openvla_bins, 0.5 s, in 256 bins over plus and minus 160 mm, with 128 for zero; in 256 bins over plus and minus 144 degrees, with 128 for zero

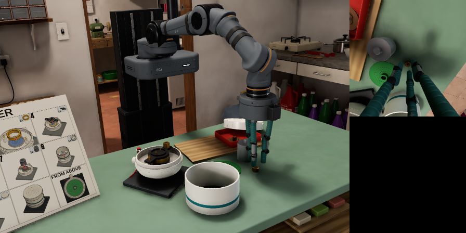R 243 127 977, 6 94 33, 100 -6 0, 28. Camera 499, -6 -94 -33

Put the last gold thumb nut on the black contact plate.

128 142 133 128 128 128 18
